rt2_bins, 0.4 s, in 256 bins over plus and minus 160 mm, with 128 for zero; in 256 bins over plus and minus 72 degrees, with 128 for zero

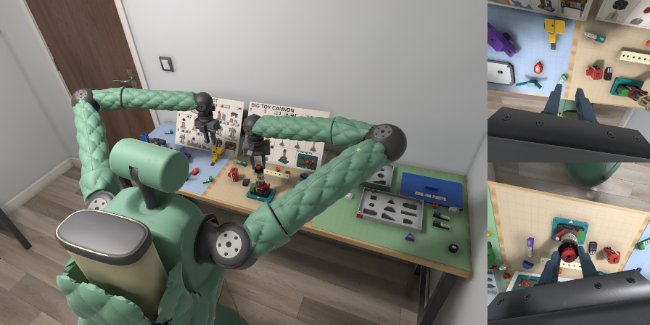R 562 -142 176, 1 -1 -100, -31 95 -2, 34. L 637 122 212, 0 0 -100, -16 -99 0, 27. Camera -435 -554 1058, 71 34 -62, 36 -93 -10

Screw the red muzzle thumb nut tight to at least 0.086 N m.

0 128 128 128 128 129 206 176 128 128 128 128 128 128 192
